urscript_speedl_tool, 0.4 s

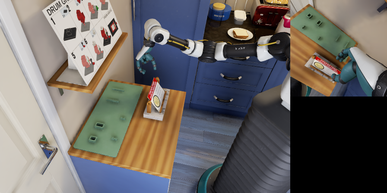R 19 733 957, 40 89 -19, -89 43 15, 50, tips 15 14 124, 24 79 126, 6 79 126, -10 41 66, -21 39 59. Base. Camera 979, 0 70 72, 100 0 0

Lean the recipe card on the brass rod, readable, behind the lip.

halt
